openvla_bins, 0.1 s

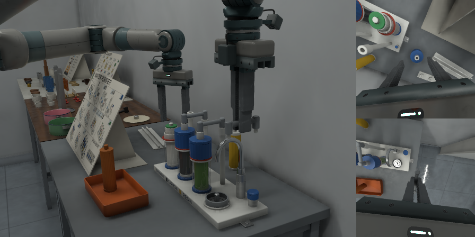R 126 12 727, 4 96 27, 43 23 -87, 10. L -13 2 1237, 4 96 26, -84 -11 52, 76. Base. Camera 468, -4 -96 -27

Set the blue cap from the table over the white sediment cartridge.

128 128 128 128 128 128 1 128 132 130 128 128 128 152 128 128 128
